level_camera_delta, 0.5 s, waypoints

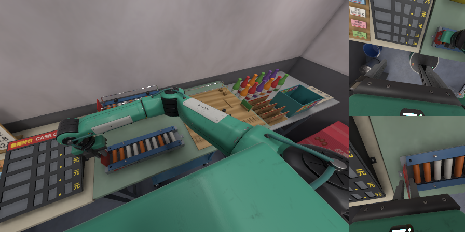R -346 547 215, 1 100 0, 93 -1 36, 16. L -492 303 45, 0 100 0, 93 0 38, 110. Base. Head -22 50. Camera 1475, 0 77 64, 100 0 0

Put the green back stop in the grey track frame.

R508468504500500501500 L500500500 B500500500 E500500
